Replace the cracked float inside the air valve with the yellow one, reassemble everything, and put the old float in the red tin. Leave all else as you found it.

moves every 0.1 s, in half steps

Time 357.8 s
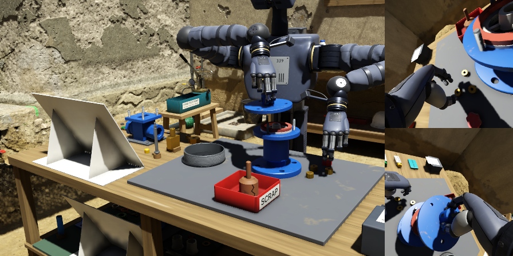C515 R555566574500600500500500400031t516523624i523569625m507570626r490543556l478542551e493521652 L599611561500600500535500594033t515477624i524429626m506429625r490460566l479461560e685542599

R540524512500496500500 L500526503500494500500
R517524507
R501512504500498500500
hold
hold
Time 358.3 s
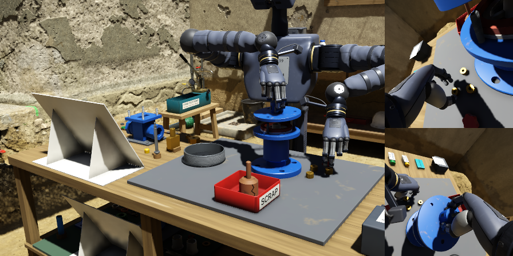C515 R560573575500600501502501400031t516523624i523569625m507570626r490543556l478542551e496523650 L599615561500600500532500595033t515477624i524429626m506429625r490460566l479461560e684543598

hold
hold
Rt503540483i497479493m499479490
hold
hold
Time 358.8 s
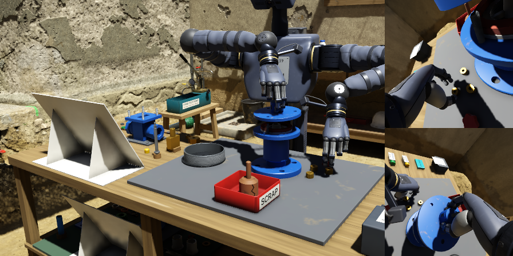C515 R560572575500600501502501400031t516523624i523569625m507570626r490543556l478542551e495523650 L599615561500600500532500595033t515477624i524429626m506429625r490460566l479461560e684543598

hold
hold
R501490504 L501498504
R501488507 L501496504
hold
hold
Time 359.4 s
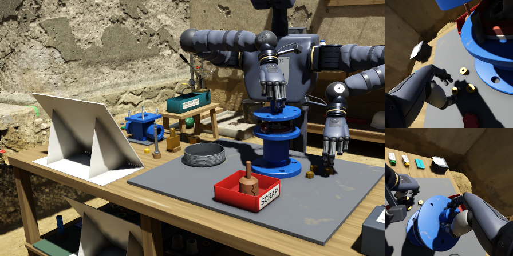C515 R560572576500600501502501400031t516523624i523569625m507570626r490543556l478542551e495523650 L599614562500600500532500595033t515477624i524429626m506429625r490460566l479461560e684543599

hold
hold
R501494501499500501500
R500498503497498503500
R501498504497496503500
R498498504498498504500
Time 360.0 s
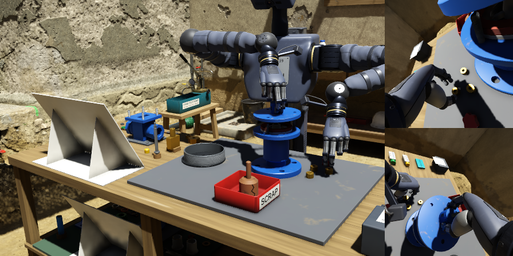C515 R560573576499600499503499400031t516523624i523569625m507570626r490543556l478542551e495523650 L599614562500600500532500595033t515477624i524429626m506429625r490460566l479461560e684543599

R498498504498498504500
R501498504
R501500504499500501500
R500502503499500501500
R500504503
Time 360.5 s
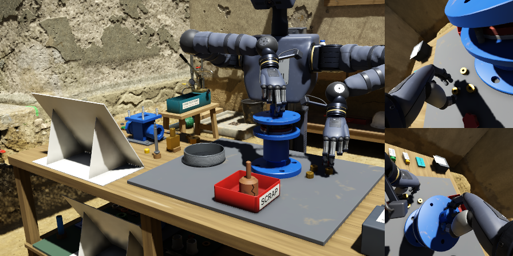C515 R560576576496600498504499400031t516523624i523569625m507570626r490543556l478542551e495524650 L599614562500600500532500595033t515477624i524429626m506429625r490460566l479461560e684543599

R501502501
R503498503
hold
hold
hold
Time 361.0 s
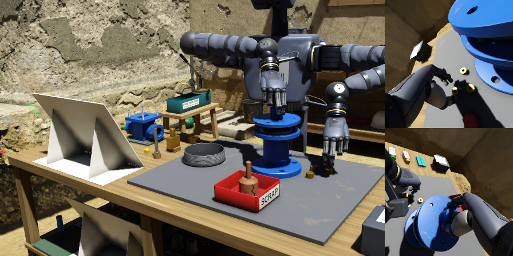C515 R560578576496600498504499400031t516523624i523569625m507570626r490543556l478542551e495525650 L599614562500600500532500595033t515477624i524429626m506429625r490460566l479461560e684543599

R500506503
R500520503
R498514504t502540483i498480493
hold
hold
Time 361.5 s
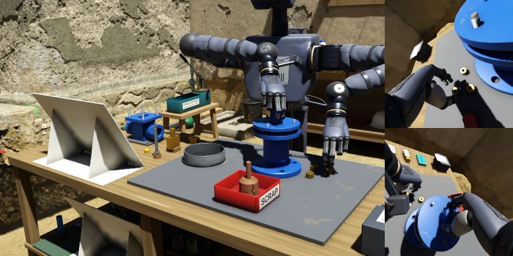C515 R560581576496600498504498400031t515524624i524569625m508570626r490543556l478542551e495527649 L599614562500600500532500595033t515477624i524429626m506429625r490460566l479461560e684543599

hold
R500490503
hold
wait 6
R500498503t502529490i497486496m498484493 L503514503
Rt500509498i499496499m499495498 L503530503
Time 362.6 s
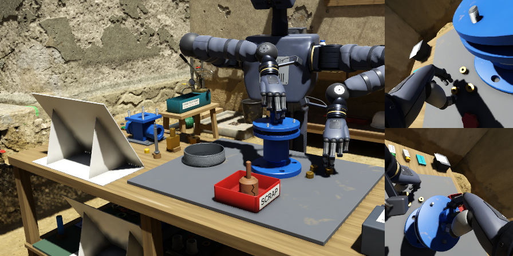C515 R560581576496600498504498400031t515523624i524569625m507570626r490543556l478542551e495527649 L600617562500600500532500595033t515477624i524429626m506429625r490460566l479461560e684543598

Rt500499500i500501500m500501500 L501534504
Rt500498500i500502500m501502500 L501530501
Rt500497500i500503500m501503500 L501516501
Rt500496500i500504500m501504500
Rt500489499i500512500m500511499r500499502l500498504
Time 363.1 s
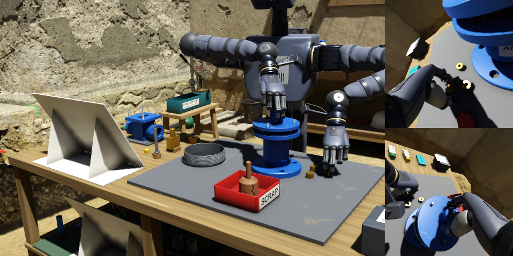C515 R560581576496600498504498400041t515518624i525574625m508575626r490543556l478542551e495527649 L600622562500600500532500595033t515477624i524429626m506429625r490460566l479461560e683545598

Rt500492500i499509500m499508499r500498506l500499503 L500500500t500496500i499505500m500504500
Rt500496500i499505500m499504499r500498504l501498506 Lt500489500i499512500m500512500
Rm499500500r500498506l501499504 Lt500496500i499503500m500502500
Rr500499505l501499504 Li500503500m500502500
Lt500499499i500503499m500502499
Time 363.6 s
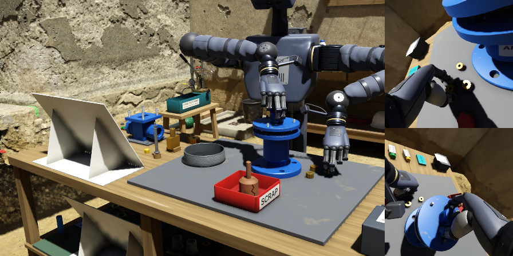C515 R560581576496600498504498400053t515513624i524581625m507581625r490540564l479539558e495527649 L600622562500600500532500595022t515472624i523435626m506434625r490460566l479461560e683545598

Rl500500502 Lt500492498i500507499m500506499r500500499l500500499
Rr500500501 Lt501486497i499509498m500508498r500500497l501500497
Rr500500501 Lt501483495i499509497m500508497
Lr500500497
Lm499508497r500500497l501500498
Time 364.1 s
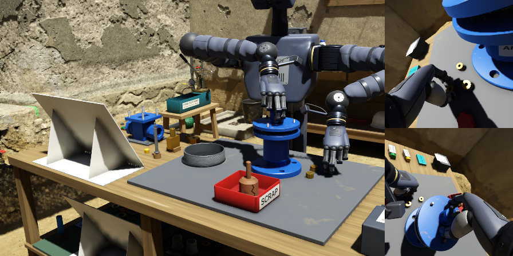C515 R560581576496600498504498400053t515513624i524581625m506581625r490540566l479539560e495527649 L600622562500600500532500595015t515469624i524440625m507438625r490460563l479460557e683545598

Ll500500498
Lr500500497l500500498
Lr500500497l500500498
hold
Lr500499497l500499498
R500500500 L499500499
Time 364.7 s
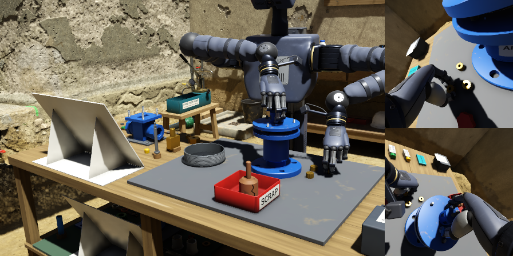C515 R560581576496600498504498400053t515513624i524581625m506581625r490540566l479539560e495527649 L600622562500600500532500595015t515469624i524440625m506438625r491460558l479460553e683545598

R499502499
Lr499499499l500499498
R500500500
hold
Lr500498499
R500494500
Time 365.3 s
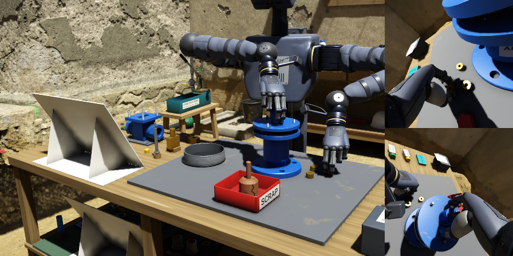C515 R560581576496600498504498400053t515513624i524581625m506581625r490540566l479539560e495527649 L600622562500600500532500595015t515469624i524440625m506438625r490458556l478459551e683545597

R500486500
R501476501
R500466500
R488452505500502500500t500509500i500492500m500491500
R471442515500506500500t500512500i500488500m500488500
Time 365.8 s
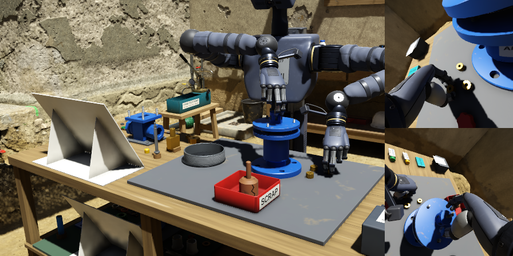C515 R559574576496600498504498400050t515514624i524579625m506579626r490540566l479539560e495523651 L600622562500600500532500595015t515469624i524440625m506438625r490457556l478459551e683545597

R445450528500508500500t500512500i500488500m500488500 L500494500
R420476539500510497500t500509500i500495500m500494500 L500484500
R404494546500510497500t500502500i500495500m500495500 L497460500500490500500
R400500550501512499500t500503500 L494430503500472500500
R401500548501514499500i500498499m500498499 L493408504500456500500e477466486
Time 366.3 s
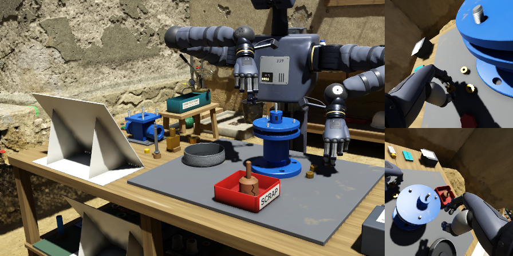C515 R538567587497600498494498400025t515526624i524566626m506566626r490540566l479539560e478521665 L599613562500600500523500597015t515469624i524440625m506438625r490457556l478459551e683543598

R404500548501514499500t501508498i500496499m500496498r500500498l500500498 L490398507500448500500e462456478
R402500547500512500500t500502500i500499500m500499500r499500500l501500500 L483396508499442499500e441448470
R402502547500514500500t501507498i500496499m500496499r500500499l500500499 L474398513500436497500e425444465
R401502548501514499500t500497501i500501501m500502501r500500501l500500501 L464402516501434499500e408440467
R401500548501514499500 L449410521501434499500e392428473
